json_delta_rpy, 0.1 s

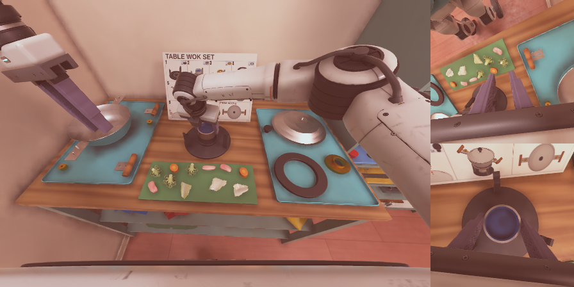R 581 35 74, 40 -13 -91, -30 -95 0, 76. L 395 271 263, -4 -20 -98, 31 93 -20, 30. Base. Head 0 50. Camera 147 -1 494, 64 0 -77, 0 -100 0

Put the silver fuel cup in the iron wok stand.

{"right": {"position": {"x": 0.0, "y": -0.1, "z": -1.2}, "grip": 0.51}}
